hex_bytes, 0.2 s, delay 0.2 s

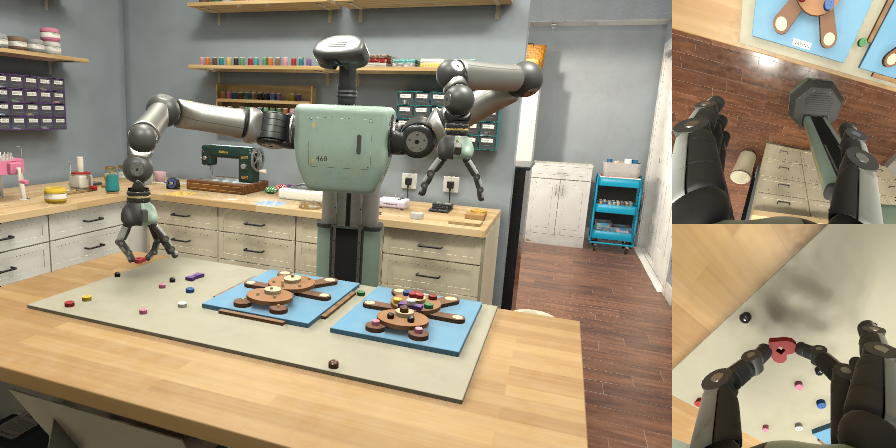R -508 396 1467, 0 100 -1, 83 0 56, 26, tips 0 -23 145, 23 86 141, 0 20 146, -23 86 142. L 309 190 1459, 0 100 0, -98 0 21, 126, tips 0 76 145, 23 -74 147, 0 -74 147, -23 -74 147. Base. Camera 1324, 1 19 98, 100 -4 0

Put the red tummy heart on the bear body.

641A1C7D2803808AB1E968008008008007E580C8008008008007DE8168077FA804800800800000800800800800800800800800800800800800800800800
